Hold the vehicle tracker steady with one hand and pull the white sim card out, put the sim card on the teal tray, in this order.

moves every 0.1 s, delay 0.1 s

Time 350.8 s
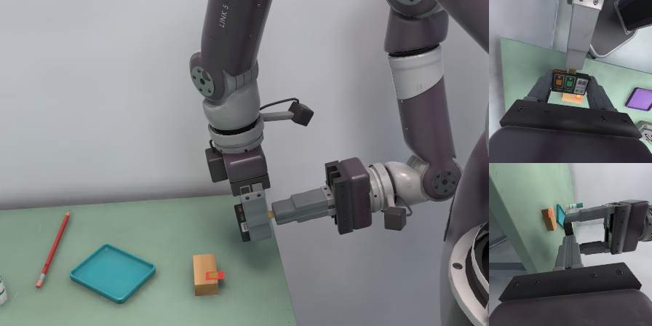C533 R511618406403517483483401497000e556542427 L503621406517598503517500401064e510504372

R512497500
R508498500
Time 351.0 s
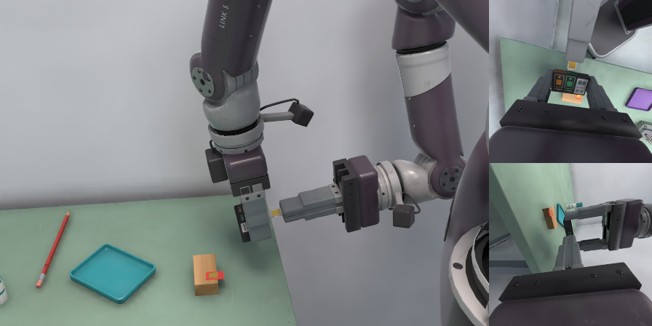C533 R513618407403517483483401497000e559542429 L503621406517598503517500401064e510505372

hold
R501499499
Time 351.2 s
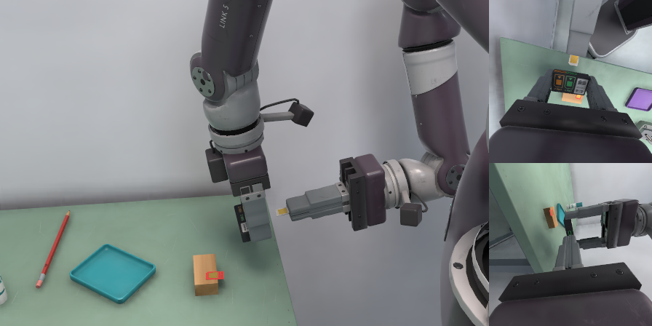C533 R515618407403517483483401497000e561541431 L503621406517598503517500401064e510505372

hold
hold
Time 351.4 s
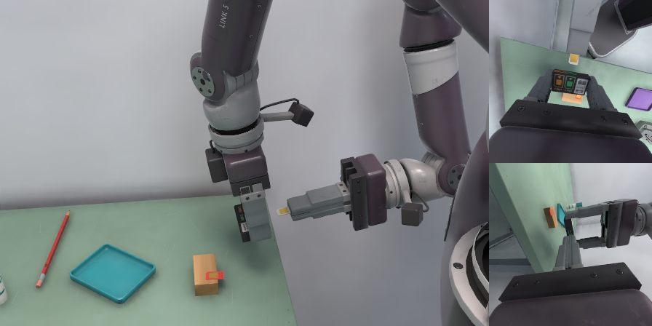C533 R515618407403517483484401497000e561542431 L503621406517598503517500401064e510505372

L498501505500502501500
L495504513500505503500
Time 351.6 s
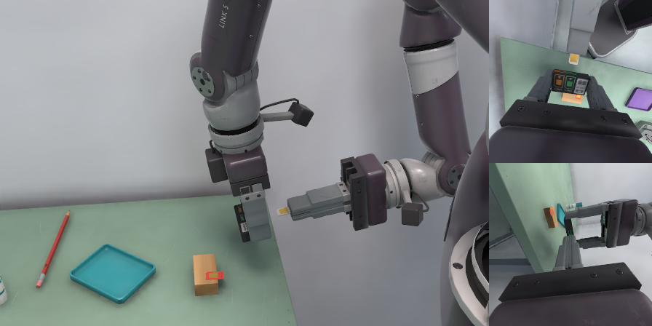C533 R515618407403517483484401497000e561542431 L503621406517599503517500401064e510505372

L492507521500508505500
L490509526500510507500
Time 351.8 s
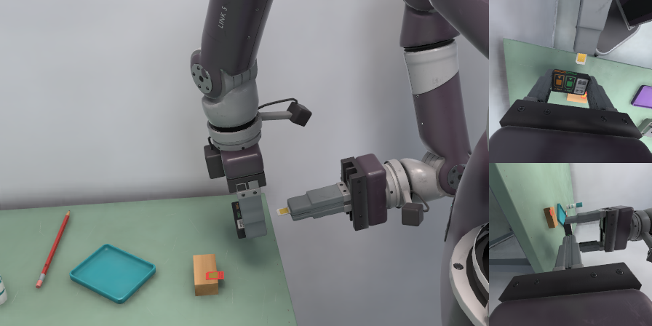C533 R515618407403517483483401497000e561541431 L501623411514599501510500401064e511509375

L488512529500511508500
L488516529501511508500
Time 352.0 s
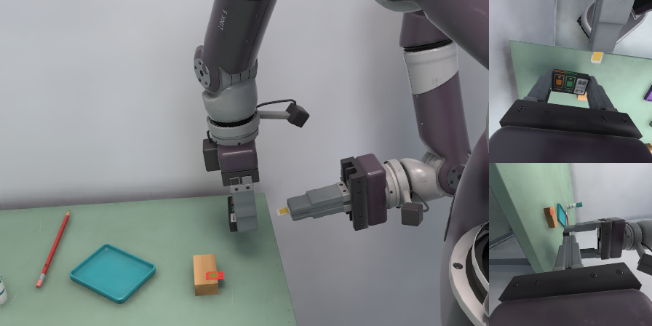C533 R515618407403517483483401497000e561541431 L499625416510599500504500400064e512511376

L491519522501510507500
L494521514501509506500
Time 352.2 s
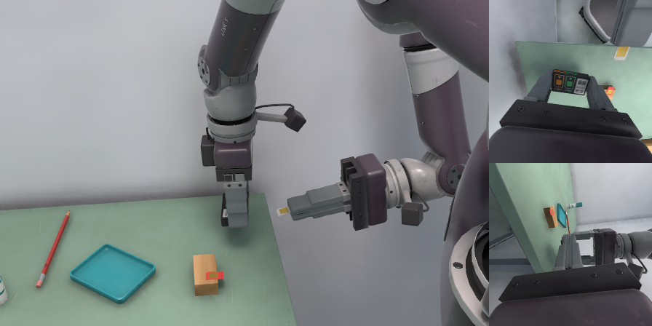C533 R515618407403517483483401497000e561541431 L497629422505600499496500400064e513518379

L497521506501506504500
L498519501
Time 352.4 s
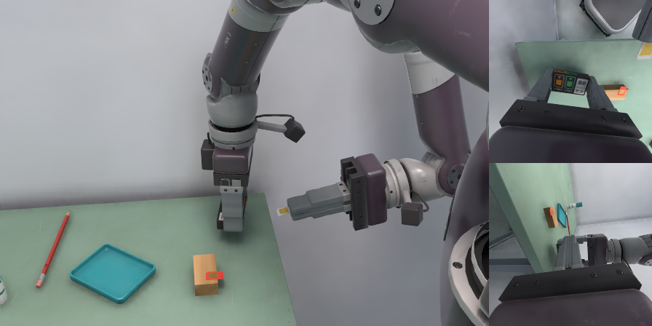C533 R515618407403517483483401497000e561541431 L496634424501600499490499400064e514524380

L500515499
L500510499
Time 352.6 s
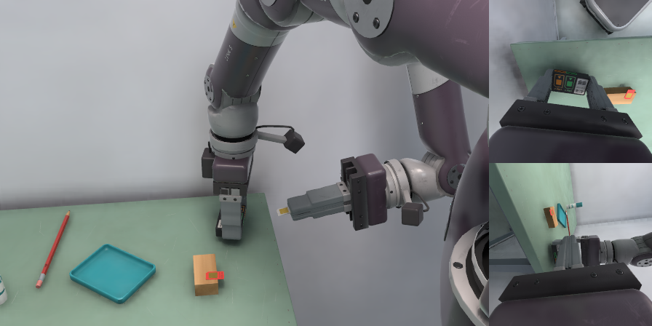C533 R516618407403517483483401497000e561541431 L496638424501600499489500401064e514529380

L500504499
hold
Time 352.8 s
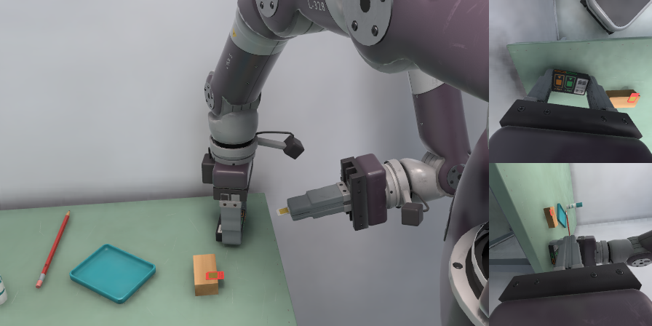C533 R515618407403517483483401497000e561541431 L496640425501600500489500401064e514531380

hold
L501499498500500500512
hold
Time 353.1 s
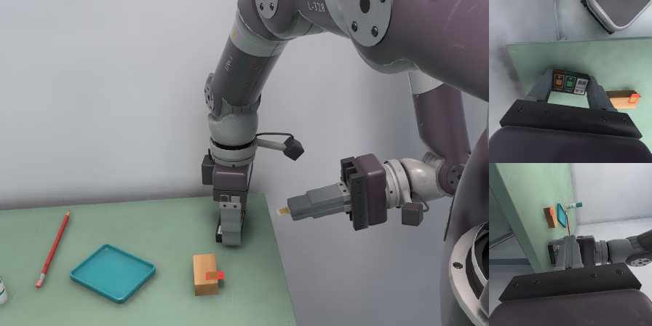C533 R516618407403517483484401497000e561542431 L496640425501600500489500401064e514532380

hold
L500499499
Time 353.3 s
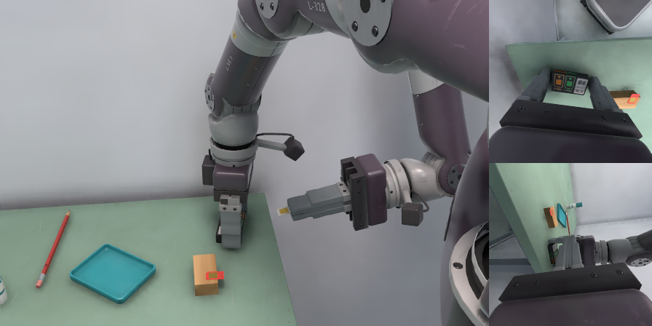C533 R515618407403517483484401497000e561542431 L496640424501600500489500401076e514532380

L500498499
L500489499
L500478498
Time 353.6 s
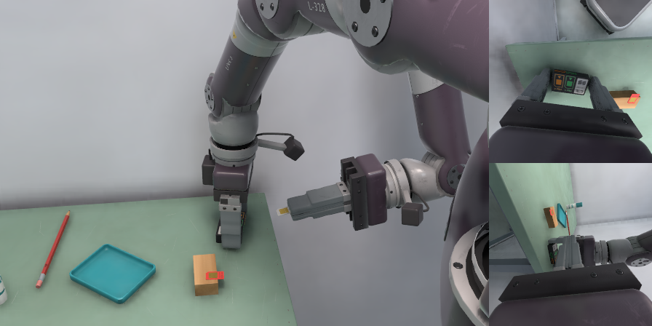C533 R515618407403517483484401497000e561542431 L496640424501600500489500401076e514532380

L497469494
R499499498500500499500 L493465488
